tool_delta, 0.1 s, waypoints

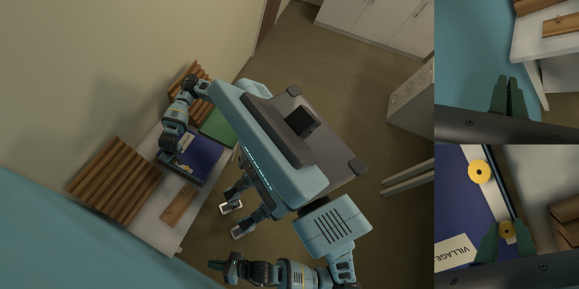R -167 1044 468, 0 100 0, -61 0 -80, 24. L 36 1007 -10, -89 43 12, 38 57 72, 4. Base. Camera 1126, 5 87 48, 100 -6 0

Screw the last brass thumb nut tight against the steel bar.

R499499499500500555492 L500500500499501501503 B500500500
